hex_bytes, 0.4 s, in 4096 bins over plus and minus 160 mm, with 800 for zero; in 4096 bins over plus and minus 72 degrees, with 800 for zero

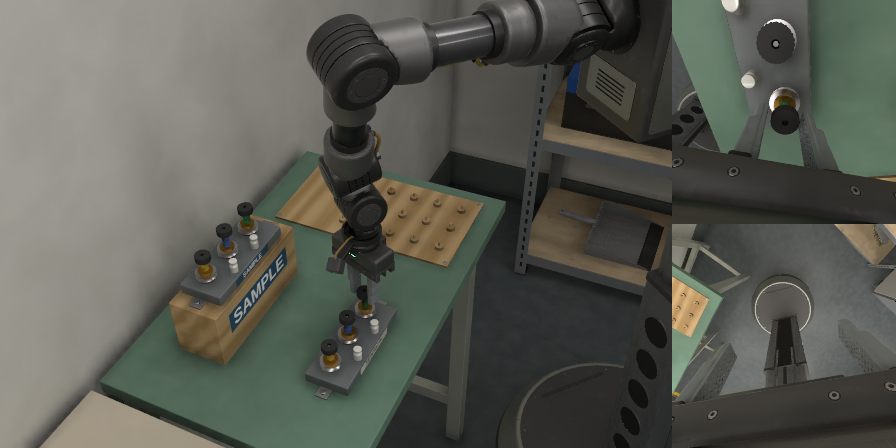R 556 646 1512, 0 100 0, 93 0 37, 110. L -3 1052 1066, 0 100 1, -69 0 72, 34. Base. Camera 1125, -3 64 77, 100 5 0

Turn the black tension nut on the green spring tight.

8008008008008008000007FC7FC8068048052B0B04800800800
